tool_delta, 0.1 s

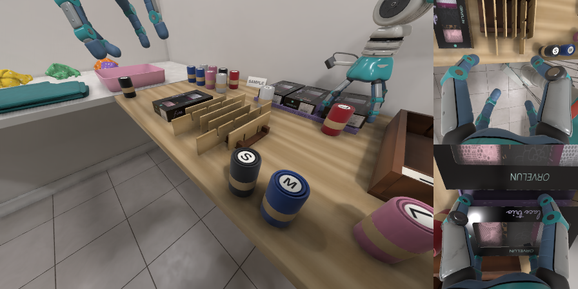R 381 172 392, 5 100 -2, 100 -5 -4, 126, tips 0 -72 122, 72 0 123, 0 73 122, -73 0 122. L -137 15 265, 26 96 -1, 96 -26 -5, 68, tips 0 60 123, 63 0 123, 0 -22 123, -62 0 123. Base. Camera 213, 0 62 78, 100 0 0

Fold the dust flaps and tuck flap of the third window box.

R500500501499498500491t499515504i481503505m493475506r518502505 L500500500500500500501t500500500i500500500m500500500r500500500 B500500500
